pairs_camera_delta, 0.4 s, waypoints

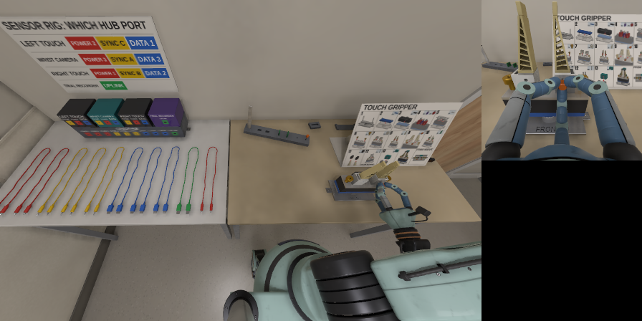R 536 99 614, -1 -85 53, 87 25 43, 9, tips 0 -11 146, 11 6 146, -11 7 146. Base. Head 0 58. Camera 705, 0 -53 -85

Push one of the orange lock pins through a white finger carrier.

position x=+0 y=-9 z=+6 rotation rx=+0.0 ry=+0.1 rz=+0.1 grip=-9 thumb thumb_x=+0 thumb_y=+9 thumb_z=-5 index index_x=-12 index_y=-4 index_z=-6 middle middle_x=+12 middle_y=-7 middle_z=-7 | base forward=+0 left=+0 turn_left=+0.0
